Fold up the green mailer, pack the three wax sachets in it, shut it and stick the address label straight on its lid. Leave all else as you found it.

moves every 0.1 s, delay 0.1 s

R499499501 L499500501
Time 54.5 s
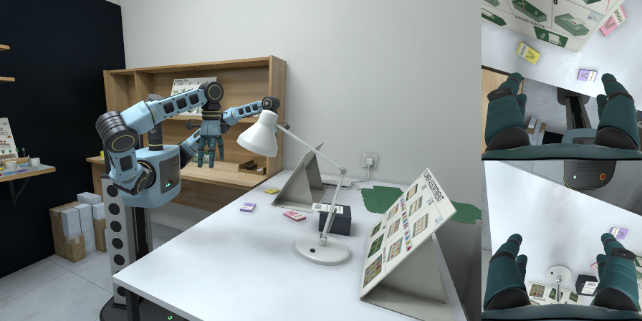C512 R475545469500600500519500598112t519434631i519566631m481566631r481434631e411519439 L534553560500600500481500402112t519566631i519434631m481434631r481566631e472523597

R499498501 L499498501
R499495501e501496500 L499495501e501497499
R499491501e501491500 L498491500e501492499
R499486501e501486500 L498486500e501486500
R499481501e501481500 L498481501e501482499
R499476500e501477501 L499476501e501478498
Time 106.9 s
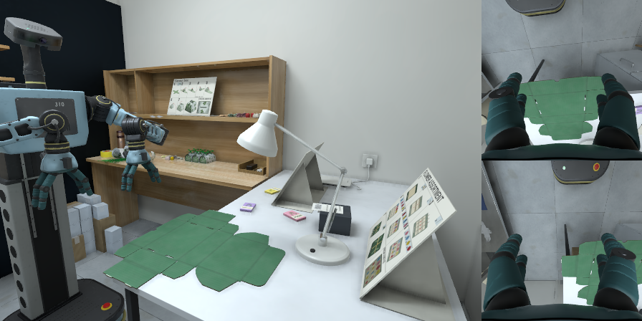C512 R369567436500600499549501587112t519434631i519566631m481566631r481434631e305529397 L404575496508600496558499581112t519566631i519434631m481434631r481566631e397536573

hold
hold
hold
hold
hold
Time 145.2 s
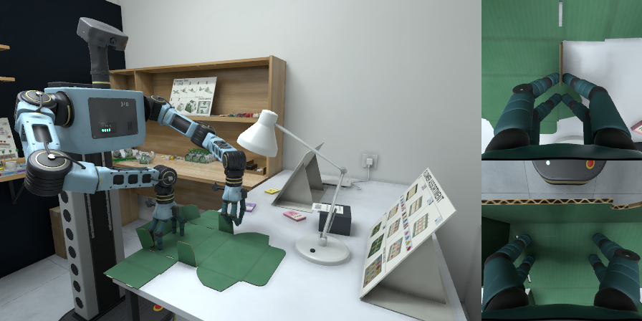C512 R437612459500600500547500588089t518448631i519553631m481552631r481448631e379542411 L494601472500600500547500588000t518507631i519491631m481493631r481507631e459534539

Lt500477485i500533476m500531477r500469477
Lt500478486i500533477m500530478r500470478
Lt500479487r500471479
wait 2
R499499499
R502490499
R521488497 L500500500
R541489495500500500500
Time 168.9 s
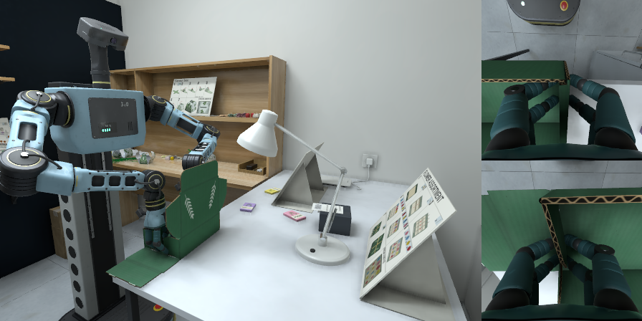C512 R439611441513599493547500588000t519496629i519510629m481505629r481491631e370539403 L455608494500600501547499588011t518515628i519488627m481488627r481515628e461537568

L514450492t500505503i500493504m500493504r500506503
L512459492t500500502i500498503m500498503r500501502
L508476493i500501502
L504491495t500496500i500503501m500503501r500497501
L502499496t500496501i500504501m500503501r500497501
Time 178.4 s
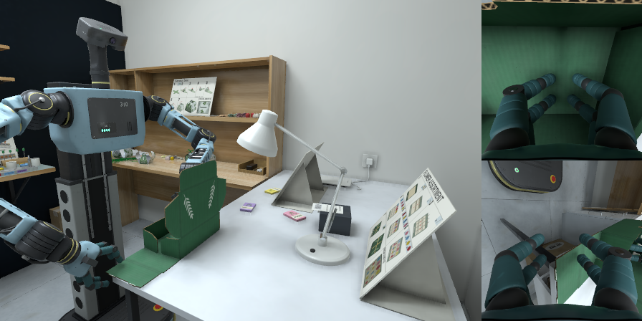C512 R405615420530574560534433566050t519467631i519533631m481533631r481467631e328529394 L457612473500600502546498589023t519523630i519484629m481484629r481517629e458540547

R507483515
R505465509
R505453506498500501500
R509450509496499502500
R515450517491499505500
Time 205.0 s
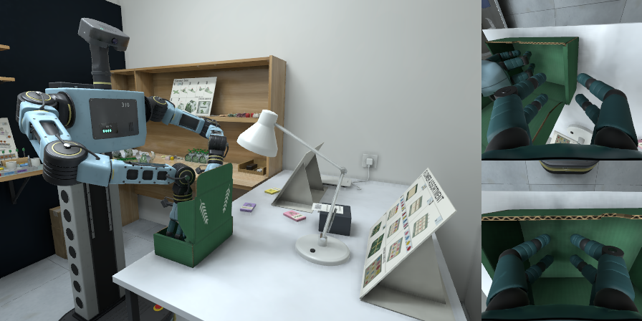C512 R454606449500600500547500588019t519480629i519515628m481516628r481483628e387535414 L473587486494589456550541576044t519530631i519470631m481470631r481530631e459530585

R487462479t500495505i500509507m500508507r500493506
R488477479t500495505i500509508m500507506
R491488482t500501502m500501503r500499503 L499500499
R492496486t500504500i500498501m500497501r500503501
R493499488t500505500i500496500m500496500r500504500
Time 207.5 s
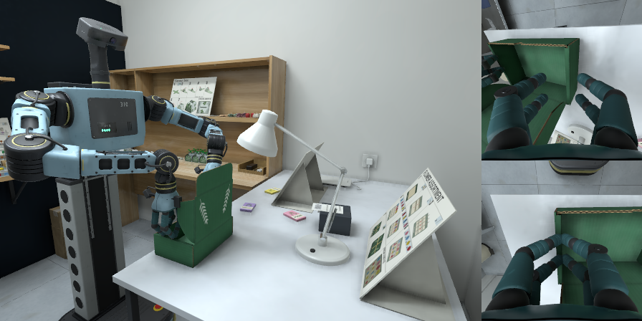C512 R445595435500600500547500588000t519495629i519505631m481506631r481496629e377530403 L472586486494589456550541576044t519530631i519470631m481470631r481530631e459530584

Ri500467476m500465475r500531479
hold
R500511502
R500499502
R500487502
R500484502r500532478
Rt500521488
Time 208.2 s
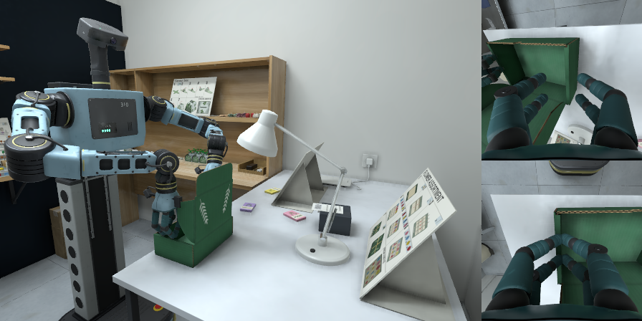C512 R446594435500600500547500588000t519495629i519505631m481505631r481496630e377530402 L473586486494589456550541576044t519530631i519470631m481470631r481530631e459530584

hold
hold
R499499500
hold
Rt500518490i500470479m500468478r500529480
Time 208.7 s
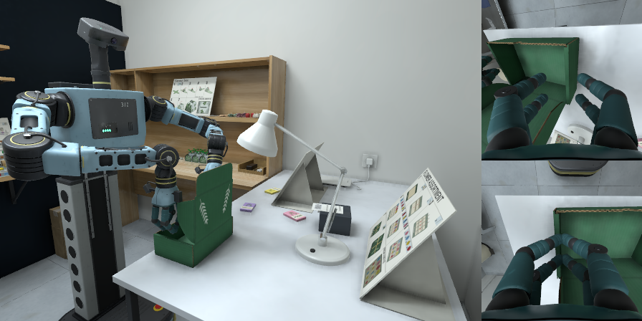C512 R446591435500600500547500588000t519495629i519505631m481506631r481496630e377529402 L472586486494589456550541576044t519530631i519470631m481470631r481530631e459530585

Rt500512494i500478487m500477486r500520487
R497499501t500505497i500488493m500486492r500511493
R497498501t500499500i500498498m500496497r500501498
Rt500499500m500496498
Rm500496498r500502499
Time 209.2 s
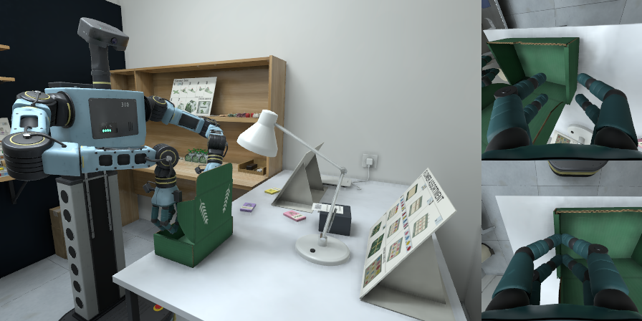C512 R445591435500600500547500588000t519494630i519506631m481506631r481495630e377529402 L473586486494589456550541576044t519530631i519470631m481470631r481530631e459530585

Rm500496498
hold
Ri500497499
R494499499 L497499504501500500500
R477494495 L490495518507500499500
R458488491 L482492534513499498500
R444484488499501500500 L476489546518499498500
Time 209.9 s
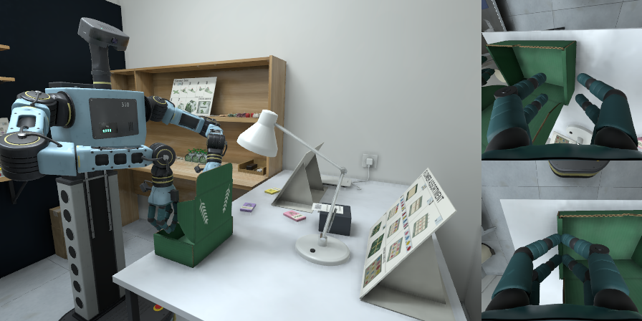C512 R442590435500600500547500588000t519493630i519506631m481506631r481493630e375529400 L471586489494591459550538578044t519530631i519470631m481470631r481530631e459529586

R438483488 L474488550520499498500
R437483487 L474488551520499498500
R438483487500501501500 L475488551521499498500
R438483487 L475489551521499499500
R442484489i500496498 L476489548520499499500
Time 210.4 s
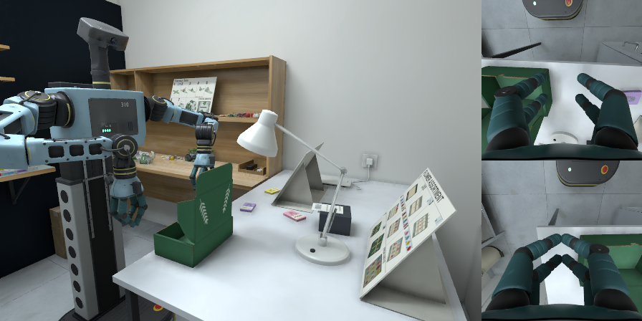C512 R416582430501600499548500588000t519493630i519506631m481506631r481493630e353524391 L461581510499599485549514586044t519530631i519470631m481470631r481530631e457523594

R459488493500501501500 L483492534514500499500
Rt500502499 L491496518
R492498499i500496499
Rt500502500m500497498
hold
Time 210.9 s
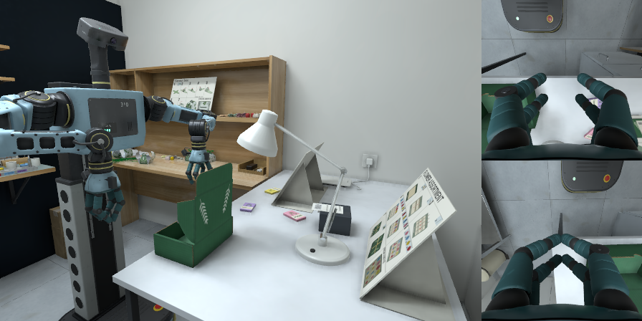C512 R404579428501600499549500587000t519493630i519506631m481506631r481493630e338518389 L457579521501600499549500587044t519530631i519470631m481470631r481530631e455520598

hold
hold
hold
L498499502
hold
L498499502
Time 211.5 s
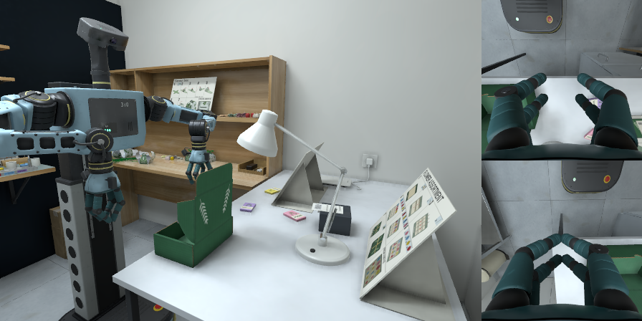C512 R404579428500600499549500587000t519493630i519506631m481507630r481494630e338518389 L457579521500600500549500587044t519530631i519470631m481470631r481530631e455520598

hold
hold
hold
B501502498
B504511491
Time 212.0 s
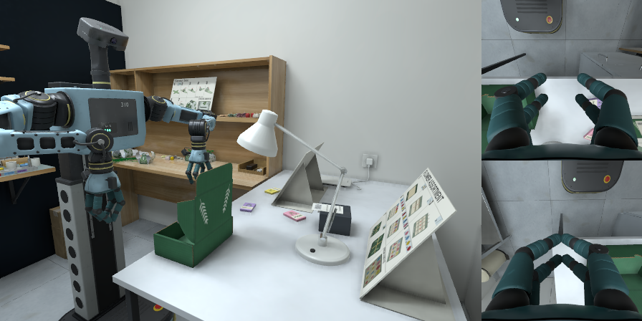C512 R404579428500600499549500587000t519493630i519506631m481507630r481494630e338518389 L456578522500600500549500587044t519530631i519470631m481470631r481530631e455520598

B510525479
B516538467
B519546460
B520548458
B519544462
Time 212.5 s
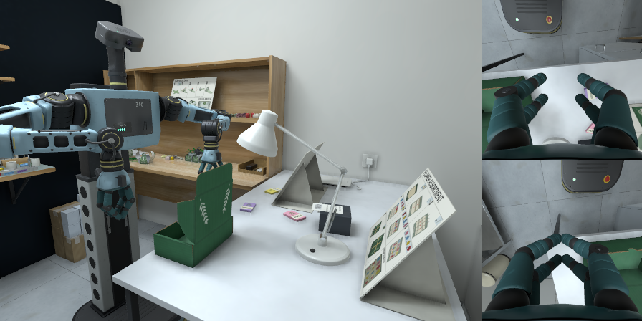C512 R410579435500600499558501581000t519493630i519506631m481507630r481494630e340519401 L472579523500600500558500581044t519530631i519470631m481470631r481530631e475520599

B515535470
B508521481
hold
hold
Rm500496499
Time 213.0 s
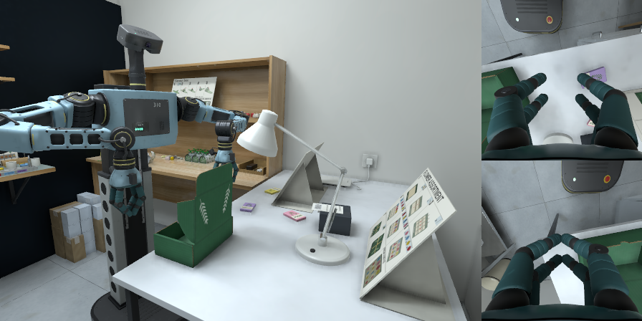C512 R414579439500600499564501577000t519493630i519506631m481507630r481494630e341518414 L483578522500600500565500576044t519530631i519470631m481470631r481530631e496520597

hold
hold
Rm500496498
hold
hold
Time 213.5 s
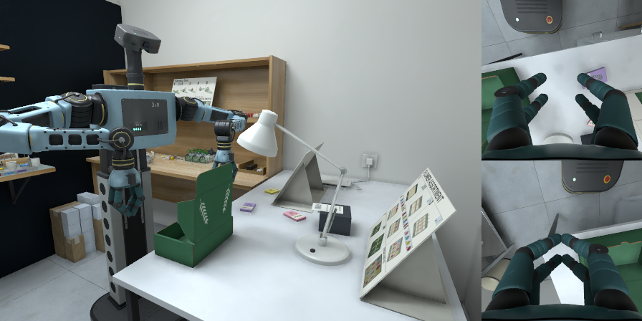C512 R414579439500600499564501577000t519493630i519506631m481507631r481494630e342518413 L483579522500600500565500576044t519530631i519470631m481470631r481530631e496520597

hold
hold
hold
Ri500496498 L505502504500508500500t500510500i500490500m500491500r500509500
L510504506500515500500t500514500i500486500m500486500r500514500
L515506509500520500500
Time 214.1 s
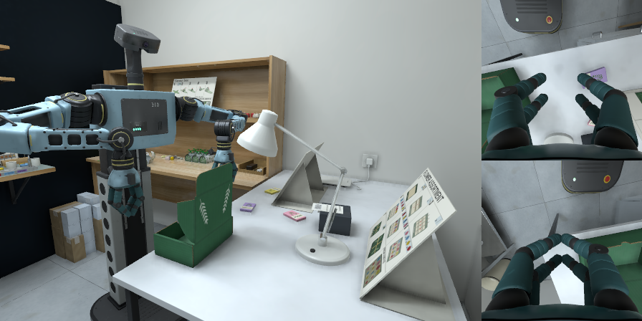C512 R413579439500600499564500577000t519493630i519506631m481507630r481494630e342518413 L483579522500600500566500575047t519532631i519469631m481468631r481532631e495520598

L517507509500522500500
L517507510500523500500
L517507509500523499500
L517507509500523499500
L516507509500523499500
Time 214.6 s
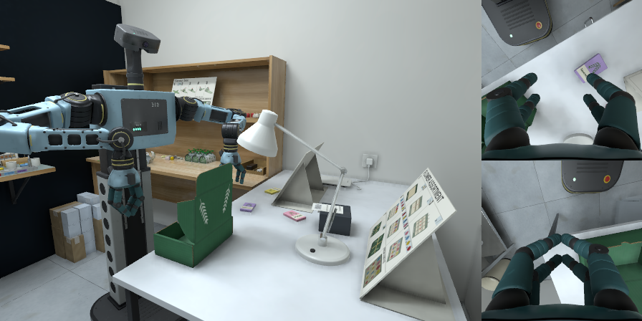C512 R413579439500600499564500577000t519493630i519506631m481507630r481494630e342518413 L490582526500600500586500551071t519544631i519456631m481456631r481544631e494518602

L516507509500523500500
L516506510500523500500
L517507509500523500500
L517507509500523499500
L517507509500523499500
